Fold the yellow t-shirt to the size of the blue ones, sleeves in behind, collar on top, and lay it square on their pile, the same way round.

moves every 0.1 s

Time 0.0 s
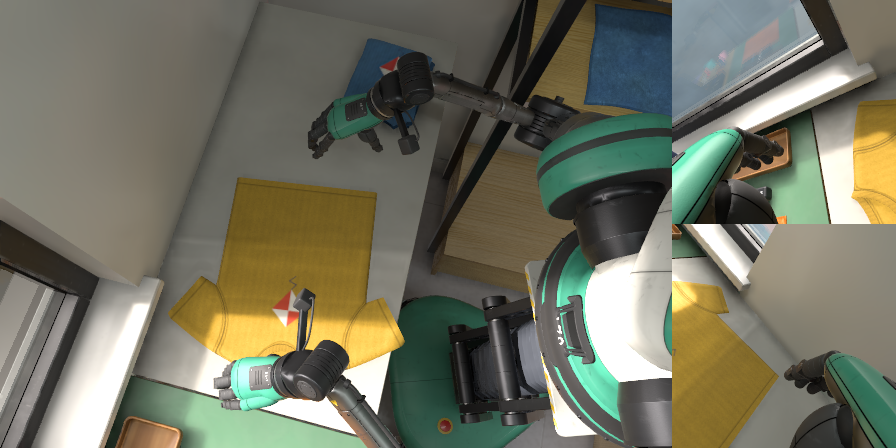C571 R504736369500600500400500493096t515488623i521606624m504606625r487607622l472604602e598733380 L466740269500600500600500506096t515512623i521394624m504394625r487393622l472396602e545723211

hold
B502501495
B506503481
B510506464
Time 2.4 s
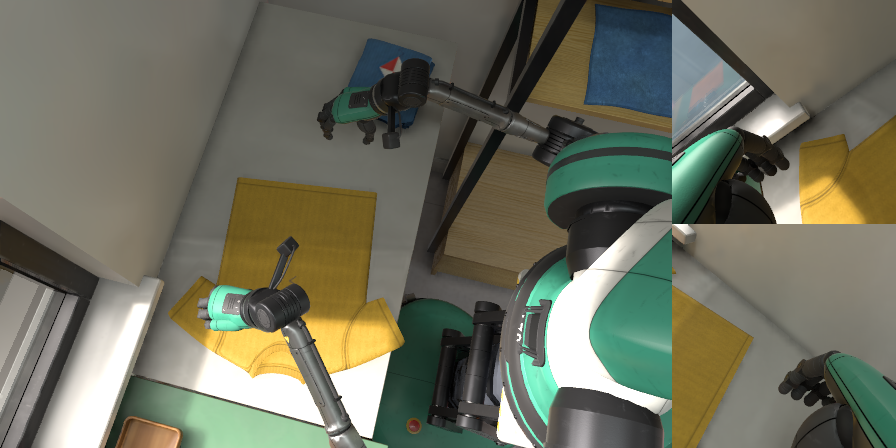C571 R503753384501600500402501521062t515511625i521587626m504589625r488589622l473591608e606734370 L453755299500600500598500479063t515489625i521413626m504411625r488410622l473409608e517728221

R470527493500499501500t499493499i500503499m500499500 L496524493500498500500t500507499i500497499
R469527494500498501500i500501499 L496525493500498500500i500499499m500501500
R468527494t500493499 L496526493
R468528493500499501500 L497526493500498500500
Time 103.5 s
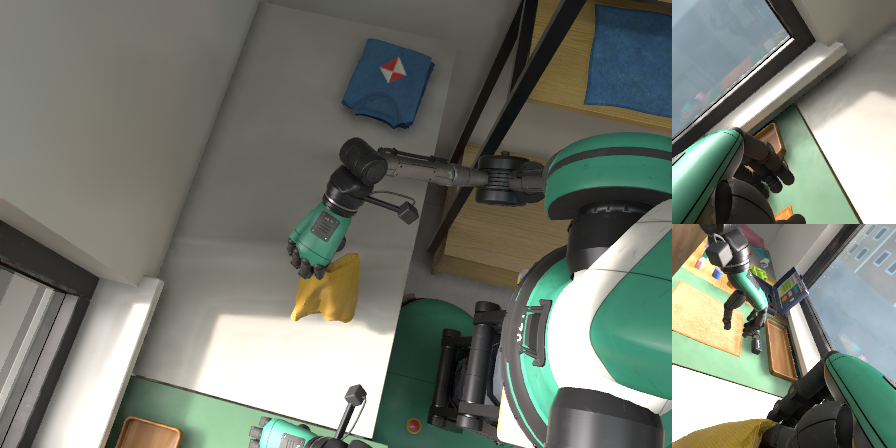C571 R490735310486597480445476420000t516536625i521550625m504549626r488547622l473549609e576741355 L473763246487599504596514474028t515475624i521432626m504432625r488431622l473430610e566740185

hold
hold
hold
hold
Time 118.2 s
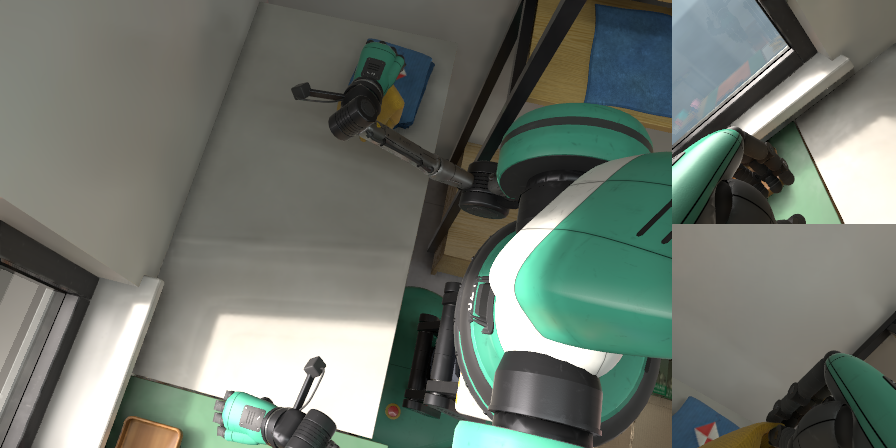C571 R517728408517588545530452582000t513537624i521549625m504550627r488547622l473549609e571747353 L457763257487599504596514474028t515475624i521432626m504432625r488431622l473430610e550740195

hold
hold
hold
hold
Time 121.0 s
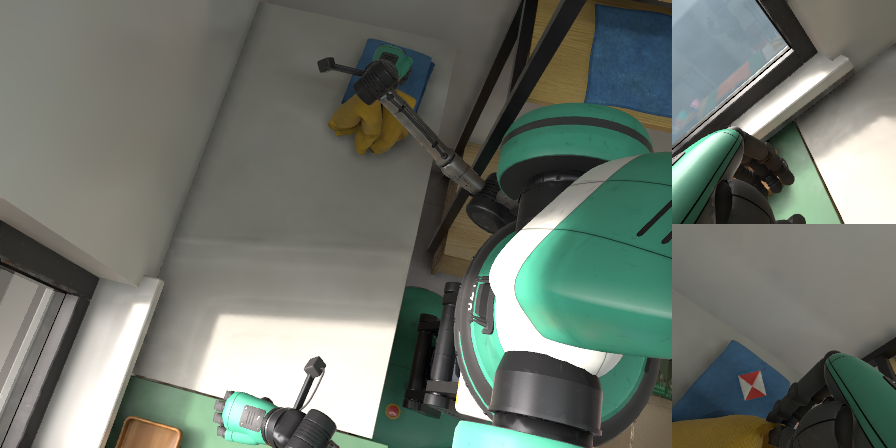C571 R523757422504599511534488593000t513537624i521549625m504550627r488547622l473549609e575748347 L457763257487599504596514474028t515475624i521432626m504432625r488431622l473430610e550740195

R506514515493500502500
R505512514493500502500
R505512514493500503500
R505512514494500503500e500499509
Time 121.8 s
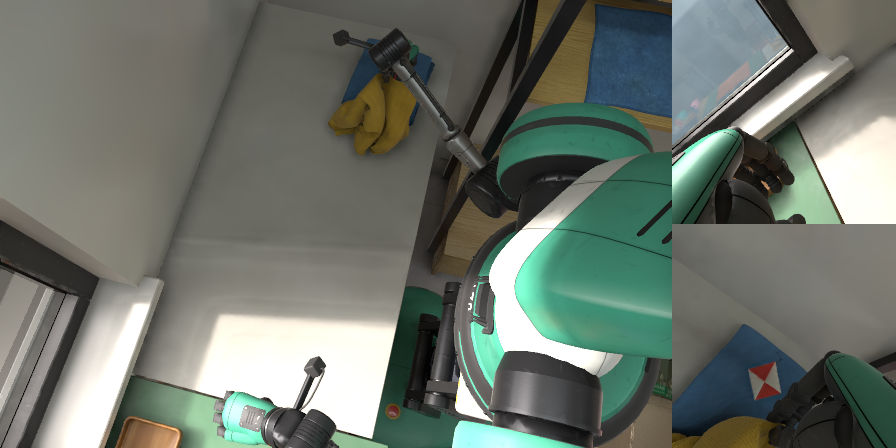C571 R527768433497600492534509594000t513537624i521549625m504550627r488547622l473549609e576747355 L457763257487599504596514474028t515475624i521432626m504432625r488431622l473430610e550740195

R505508511495501502500e505497513
R504506511495500502500
R503506510496500502500
R503506508497500502500
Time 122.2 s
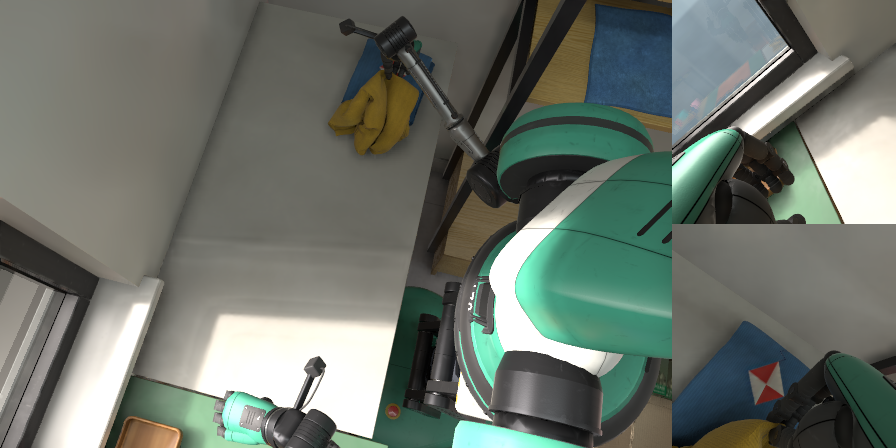C571 R529771437495599485534516593000t513537624i521549625m504550627r488547622l473549609e576745360 L457763257487599504596514474028t515475624i521432626m504432625r488431622l473430610e550740195

R502503504498500501500
hold
hold
hold
R501502503499500501500
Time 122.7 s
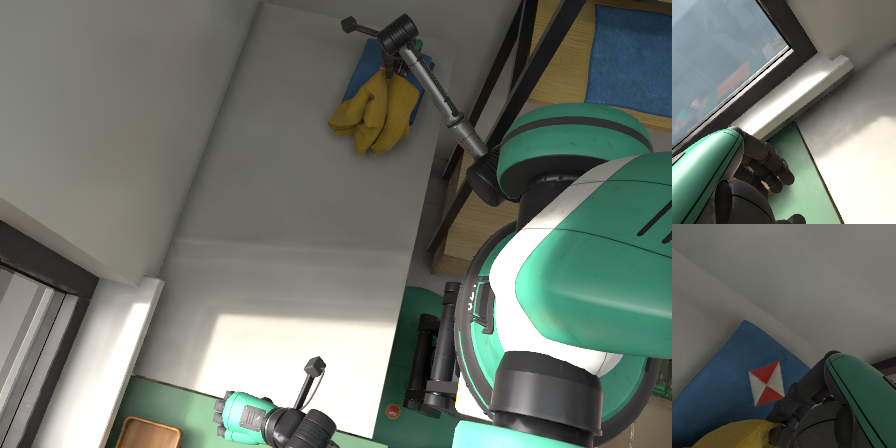C571 R529772438494598484534517593000t513537624i521549625m504550627r488547622l473549609e576745360 L458763257487599504596514474028t515475624i521432626m504432625r488431622l473430610e550740195

R502505507498500501500
R503507510497500501500
R504507511496500501500
R504508512496500501500
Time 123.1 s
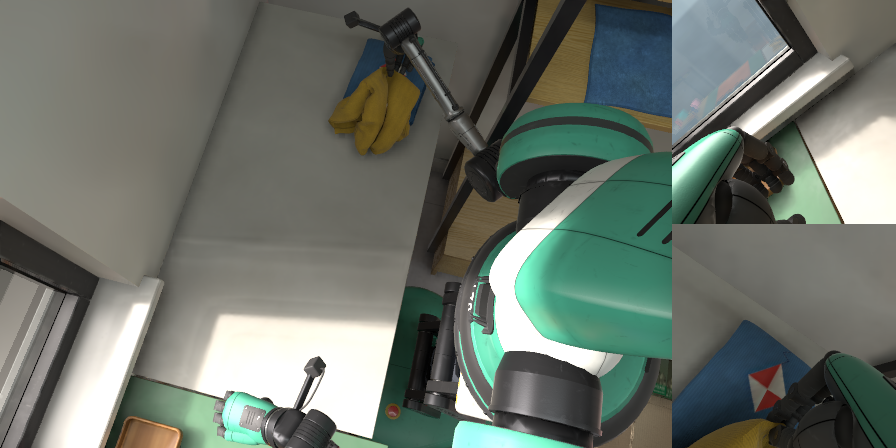C571 R530775442493598479533522592000t513537624i521549625m504550627r488547622l473549609e575744363 L457763257487599504596514474028t515475624i521432626m504432625r488431622l473430610e550740195

R504508513496500502500
R505508513496500502500
R506508514496500502500
R506508515496500502500
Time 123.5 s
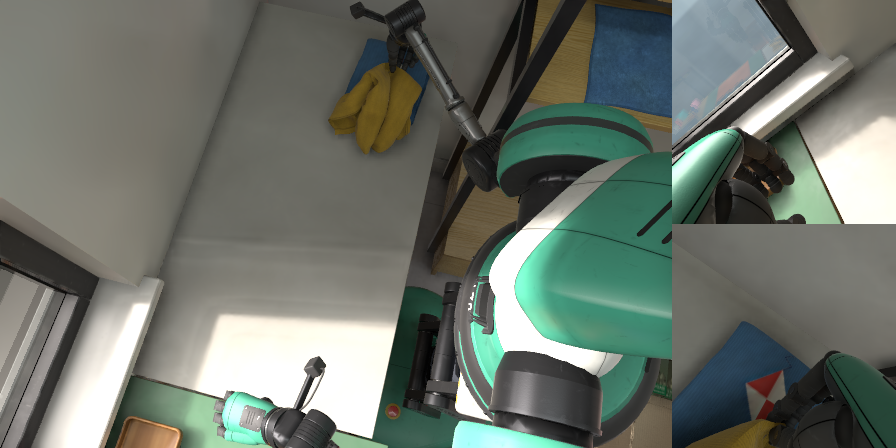C571 R532778447490596473532529590000t513537624i521549625m504550627r488547622l473549609e574742367 L457763257487599504596514474028t515475624i521432626m504432625r488431622l473430610e550740195

R505507515496500502500
R505507515496500501500
R505507516497500501500
R506507516
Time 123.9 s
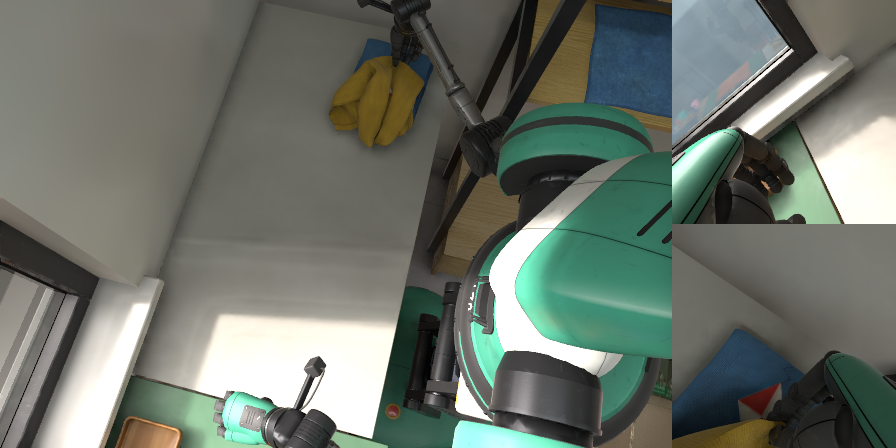C571 R534782454488594467532535588000t513537624i521549625m504550627r488547622l473549609e572739373 L457763257487599504596514474028t515475624i521432626m504432625r488431622l473430610e550740195

R506506515
R505505514499500501500
R505505513
R505504513
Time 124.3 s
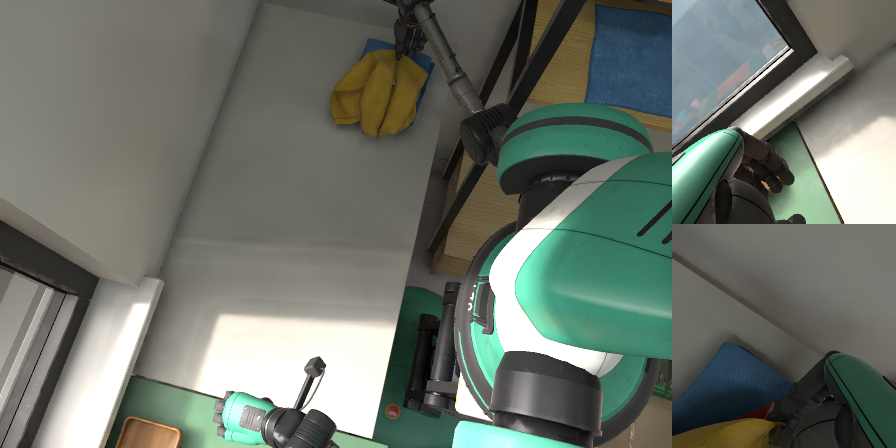C571 R537785460488593465531537588000t513537624i521549625m504550627r488547622l473549609e572736378 L457763257487599504596514474028t515475624i521432626m504432625r488431622l473430610e550740195

R504503512500501500500
R504503511499501500500
R503502509
R502501505
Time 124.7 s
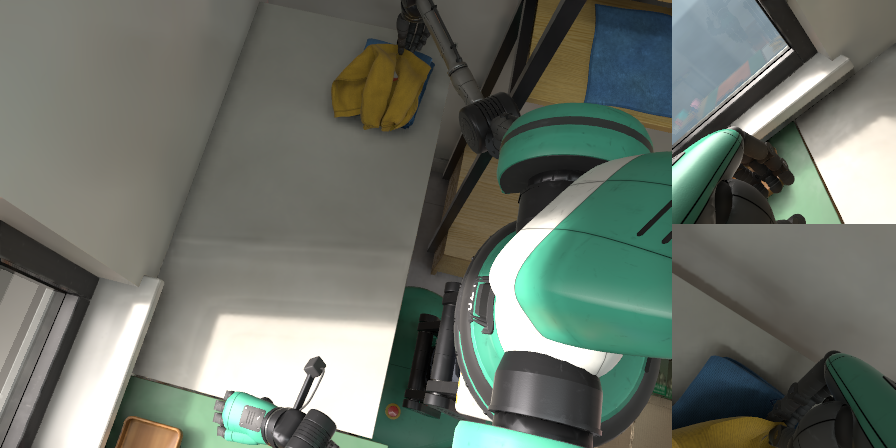C571 R539786465487593465532538587000t513537624i521549625m504550627r488547622l473549609e571733382 L457763257487599504596514474028t515475624i521432626m504432625r488431622l473430610e550740195

hold
hold
R500499500
hold
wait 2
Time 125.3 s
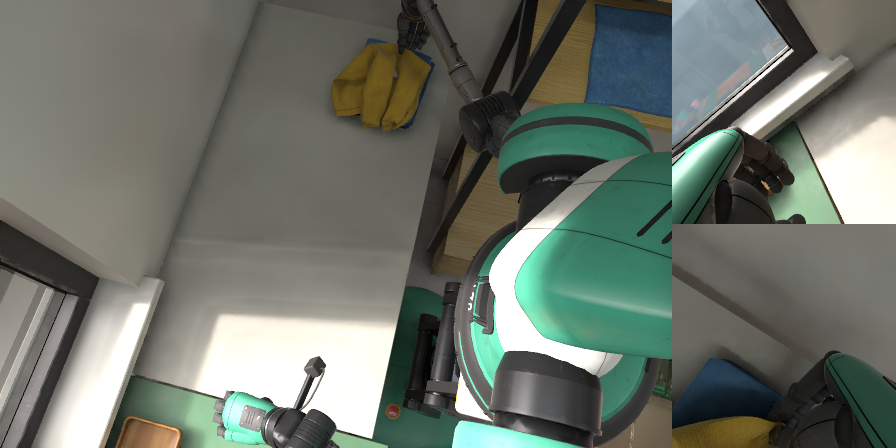C571 R539786465487593465532537587000t513537624i521549625m504550627r488547622l473549609e571733382 L457763257487599504596514474028t515475624i521432626m504432625r488431622l473430610e550740195

R499493496502500500500
R497486492504500499500
R496483490505500498500
R496482489505499498500
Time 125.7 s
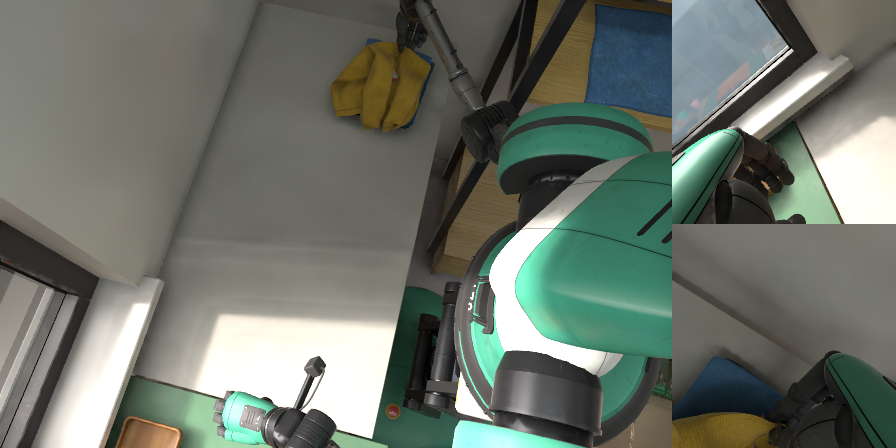C571 R537780462489595471532531589000t513537624i521549625m504550627r488547622l473549609e572736379 L458763257487599504596514474028t515475624i521432626m504432625r488431622l473430610e550740195

R495482488505499498500
R495481488505500497500
R495480487506500497500
R495479487506500497500
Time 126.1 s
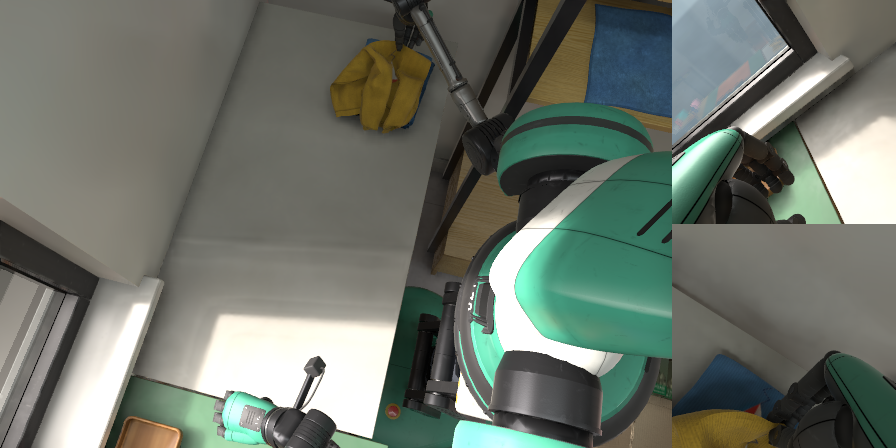C571 R535772457493598480533521592000t513537624i521549625m504550627r488547622l473549609e574739374 L457763257487599504596514474028t515475624i521432626m504432625r488431622l473430610e550740195

R494479486507500497500
R493478485508499497500
R494478484508499497500e508505492
R493477484509498497500
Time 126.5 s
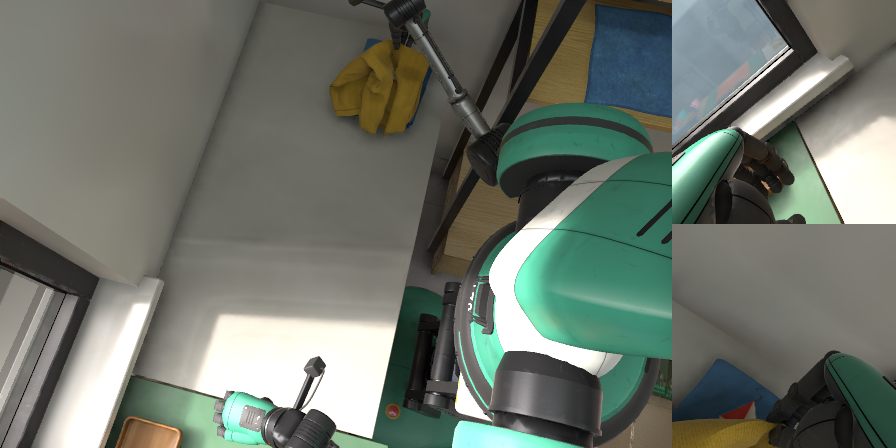C571 R533762451497600493533508594000t513537624i521549625m504550627r488547622l473549609e576742369 L457763257487599504596514474028t515475624i521432626m504432625r488431622l473430610e550740195

R493477484510498497500
R493476484510498497500
R492477483510499496500
R491477481510499496500
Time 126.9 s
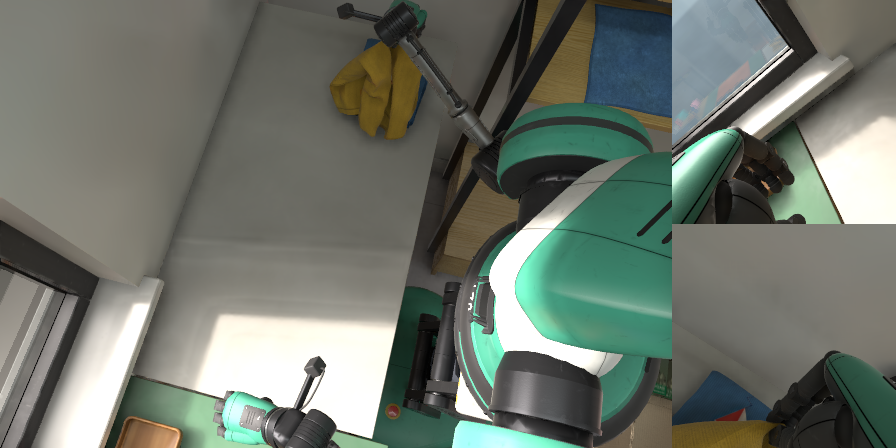C571 R529752444502600509531491595000t513537624i521549625m504550627r488547622l473549609e579743366 L458763257487599504596514474028t515475624i521432626m504432625r488431622l473430610e550740195

R491479480510498496500
R490480480511497496500
R487480479510495497500
R485480477508493498500e506500500
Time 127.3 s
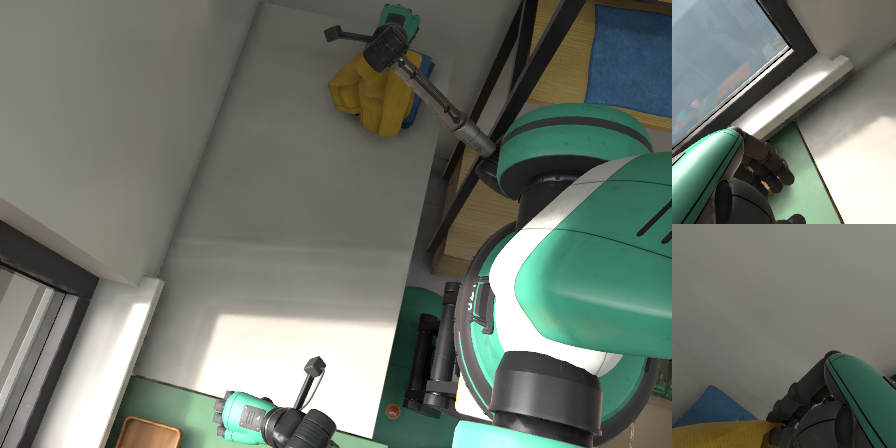C571 R525743435506597525524475594000t513537624i521549625m504550627r488547622l473549609e581744364 L457763257487599504596514474028t515475624i521432626m504432625r488431622l473430610e550740195

R483480475508492498500
R481480474508492498500
R480483473508492499500e494504490
R480486473508491499500e489508478
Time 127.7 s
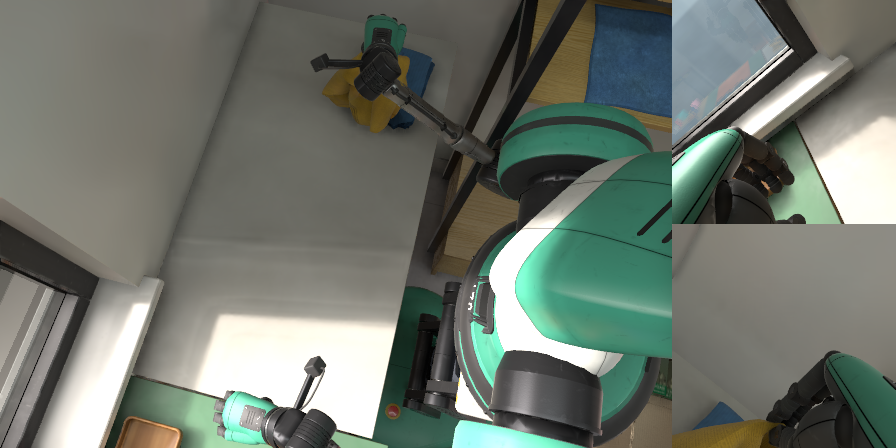C571 R516734424504593537512463592000t513537624i521549625m504550627r488547622l473549609e581745363 L458763257487599504596514474028t515475624i521432626m504432625r488431622l473430610e550740195

R480490472508491499500e491508476
R480494471507492499500e498504484
R481498471504491499500e501502491
R482500472501490500500e501501494
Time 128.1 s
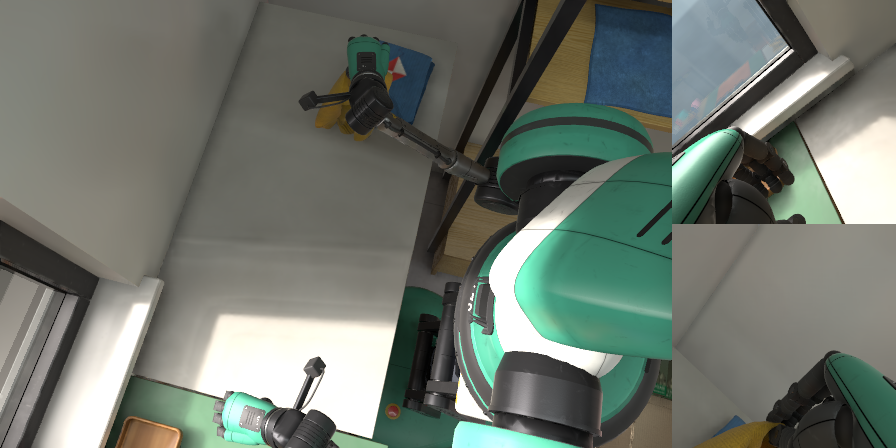C571 R508732412500589545499455589000t513537624i521549625m504551627r488547622l473549609e579747355 L457763257487599504596514474028t515475624i521432626m504432625r488431622l473430610e550740195

R482501471500490500500e501501499
R481501470500490500500e500500502
R482501470500491500500e498500499
R483501470499491500500e497501496
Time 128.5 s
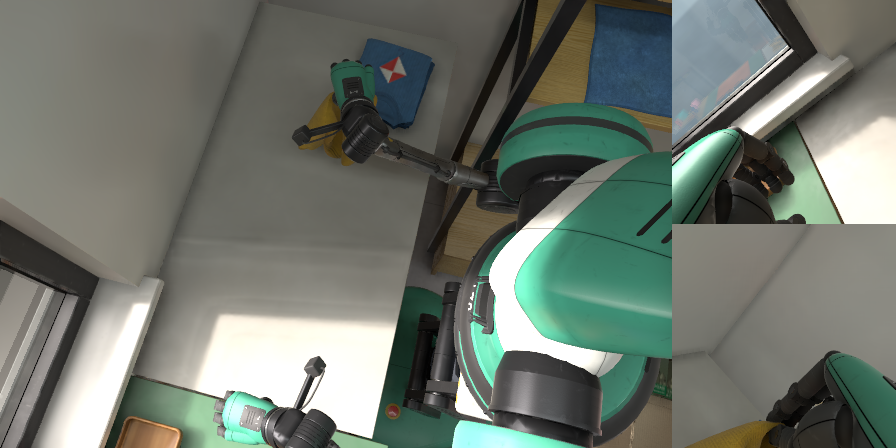C571 R499732399494589545487454588000t513537624i521549625m504551627r488547622l473549609e578747355 L457763257487599504596514474028t515475624i521432626m504432625r488431622l473430610e550740195

R485501470499490500500
R487502471500490500500
R490502471500491500500
R492502471499493500500
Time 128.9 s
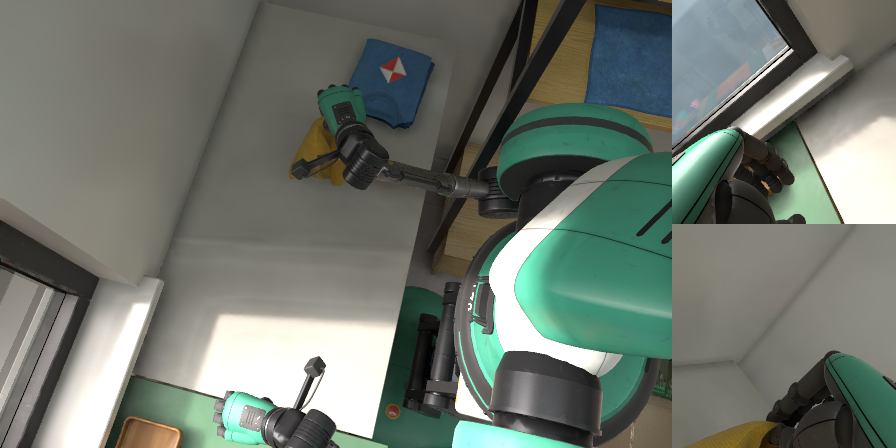C571 R494733386487589544475454585000t513537624i521549625m504551627r488547622l473549609e578747352 L457763257487599504596514474028t515475624i521432626m504432625r488431622l473430610e550740195

R494503472498494500500
R495503473498495499500
R495504473498495499500e497501494
R495505474497495499500e498501494
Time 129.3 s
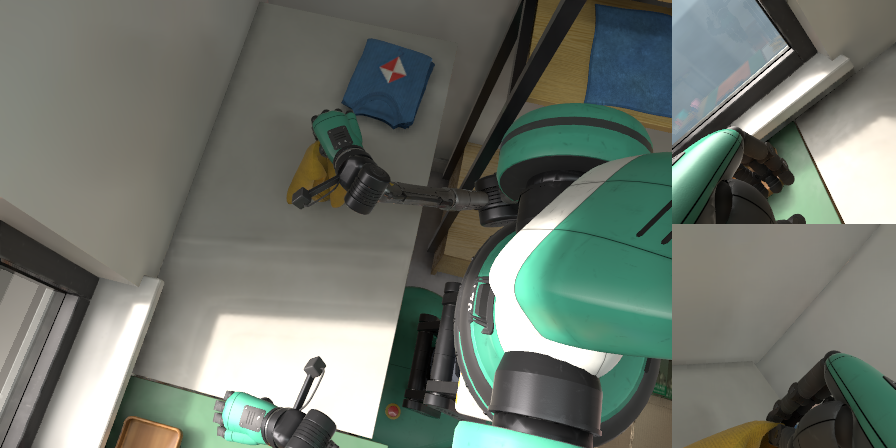C571 R491735374485590540468457584000t513537624i521549625m504551627r488547622l473549609e578748348 L457763257487599504596514474028t515475624i521432626m504432625r488431622l473430610e550740195

R497505475497496499500e499501492
R497505475498496499500
R498506476498496499500
R499506477498497499500
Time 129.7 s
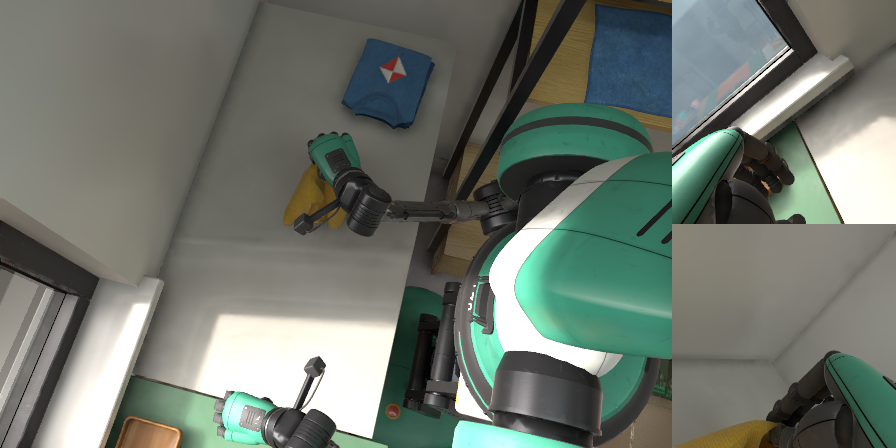C571 R490737363484592537463460584000t513537624i521549625m504551627r488547622l473549609e577748345 L457763257487599504596514474028t515475624i521432626m504432625r488431622l473430610e550740195

R499506478498497499500
R499506480498496499500
R500505481
R501504483499497500500
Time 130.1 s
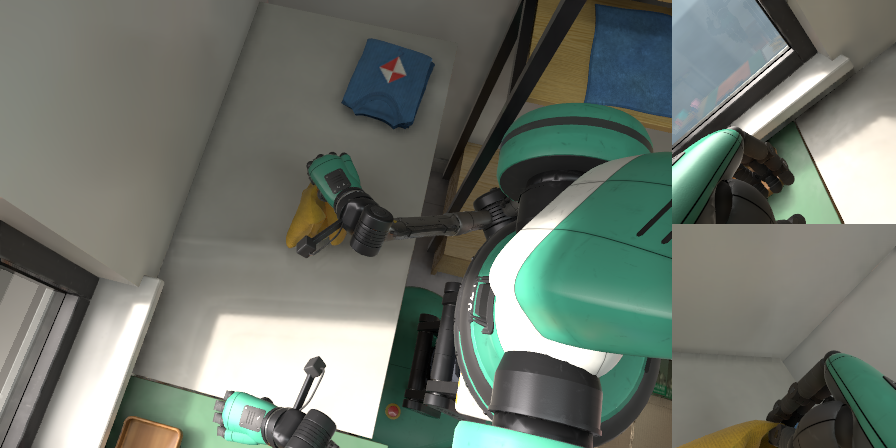C571 R490740354483593534459462583000t513537624i521549625m504551627r488547622l473549609e578749341 L457763257487599504596514474028t515475624i521432626m504432625r488431622l473430610e550740195

R501502490499498500500
hold
hold
hold
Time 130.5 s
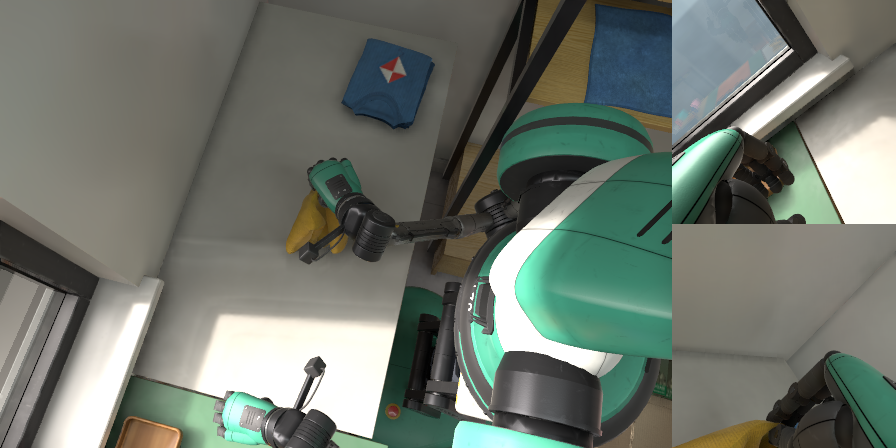C571 R490740352483593533458463583000t513537624i521549625m504551627r488547622l473549609e578749340 L457763257487599504596514474028t515475624i521432626m504432625r488431622l473430610e550740195

hold
hold
hold
hold
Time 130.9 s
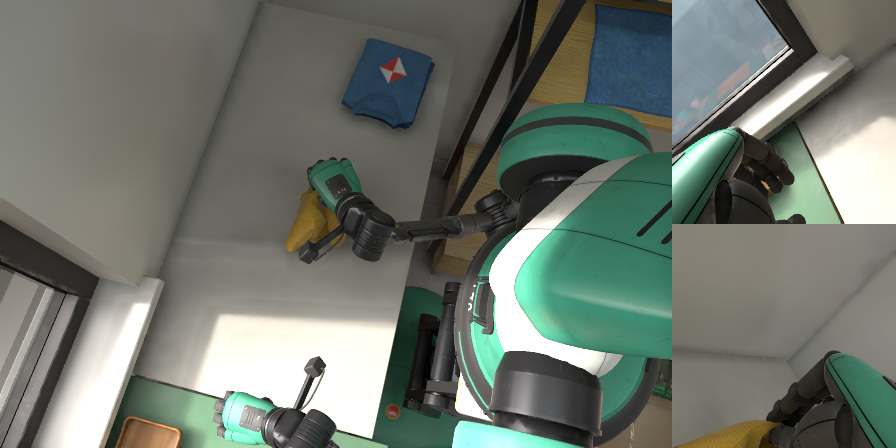C571 R490740352483593533458463583000t513537624i521549625m504551627r488547622l473549609e578749340 L457763257487599504596514474028t515475624i521432626m504432625r488431622l473430610e550740195

hold
R500500500
hold
hold
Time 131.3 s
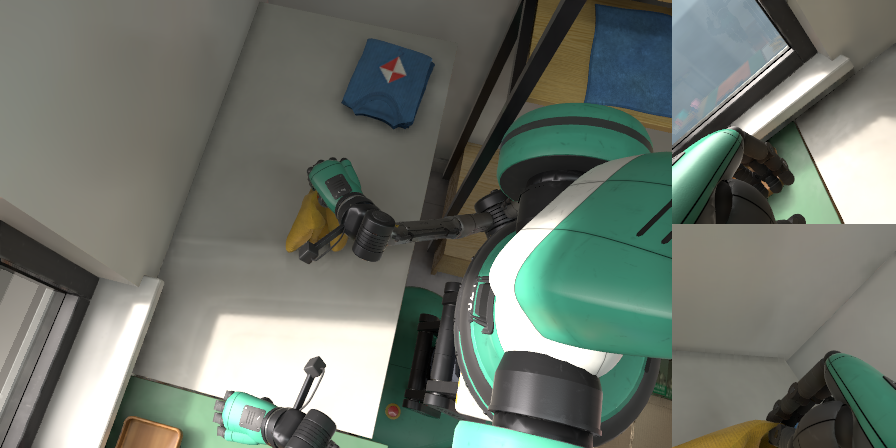C571 R490740352483593533458463583000t513537624i521549625m504551627r488547622l473549609e578749340 L457763257487599504596514474028t515475624i521432626m504432625r488431622l473430610e550740195

hold
hold
hold
hold
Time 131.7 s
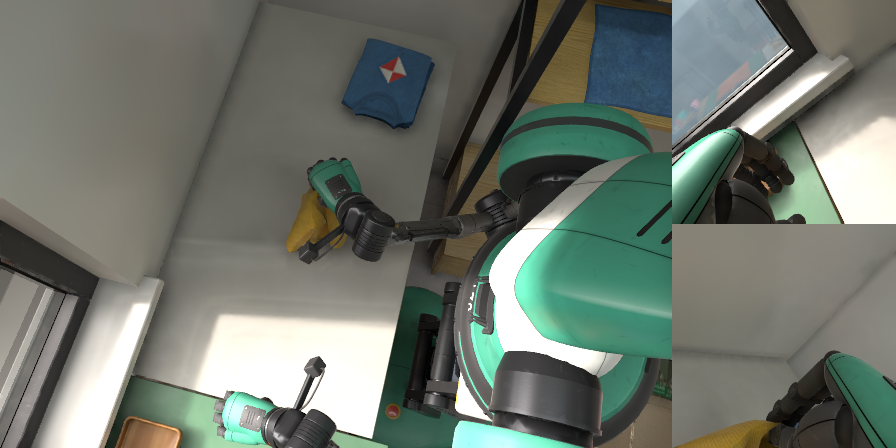C571 R490740352483593533458463583000t513537624i521549625m504551627r488547622l473549609e578749340 L457763257487599504596514474028t515475624i521432626m504432625r488431622l473430610e550740195

hold
hold
hold
R501504503499502499500
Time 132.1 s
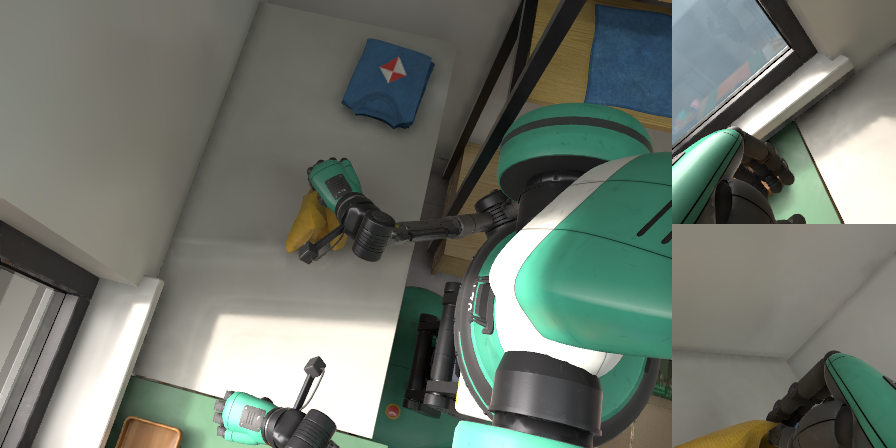C571 R490740353483593533458463583000t513537624i521549625m504551627r488547622l473549609e578749340 L457763257487599504596514474028t515475624i521432626m504432625r488431622l473430610e550740195

R502508505497504499500
R502510507496505499500
R503511508497505498500
R504512509496506498500
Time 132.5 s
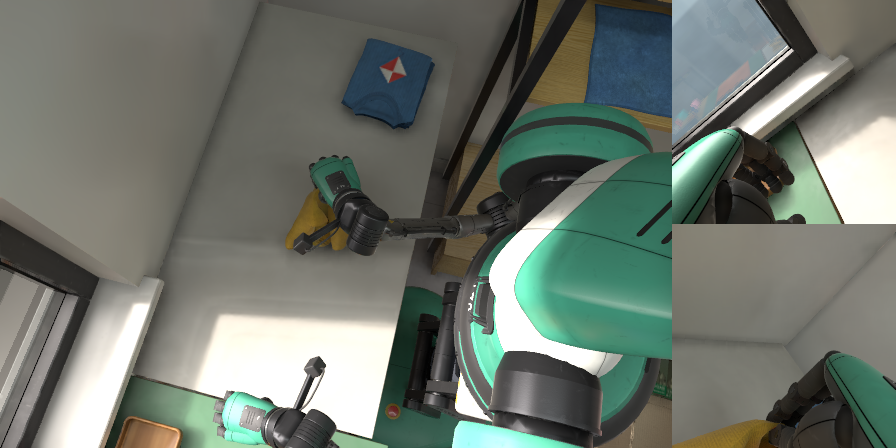C571 R491745356488595529464468587000t513537624i521549625m504551627r488547622l473549609e579749339 L457763257487599504596514474028t515475624i521432626m504432625r488431622l473430610e550740195

R504512510496506498500e500500500
R504512512496507498500
R504513514495508499500
R504514514494508499500
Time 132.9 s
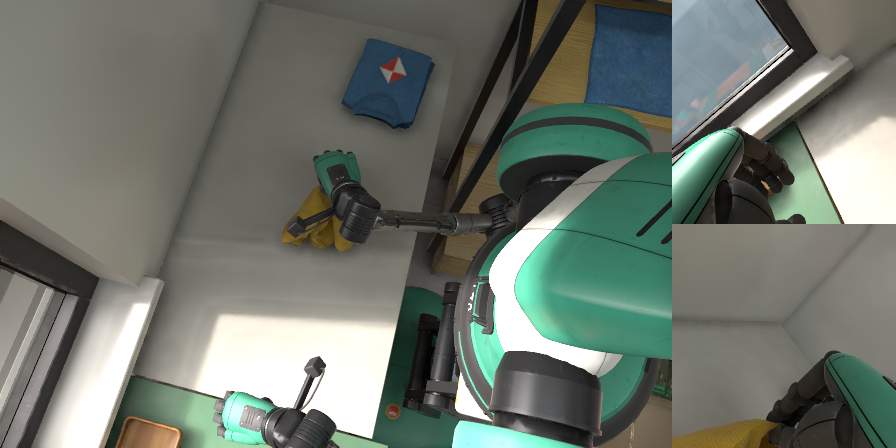C571 R493751361493597523473476593000t513537624i521549625m504551627r488547622l473549609e579749338 L457763257487599504596514474028t515475624i521432626m504432625r488431622l473430610e550740195

R505514516495508499500
R506515517495508499500
R507515519495508499500
R507515520495509499500
